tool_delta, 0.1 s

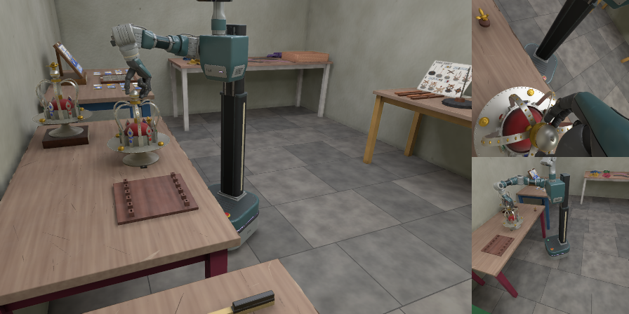R -401 285 1266, -26 93 -26, 67 37 65, 43, tips 15 18 124, 24 76 125, 7 76 126, -10 40 66, -21 39 59. Base. Camera 1308, 1 40 92, 100 -3 0

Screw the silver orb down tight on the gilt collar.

R501500501500481450500t500500500i500500500m500500500r500500499l500500500 B500500500
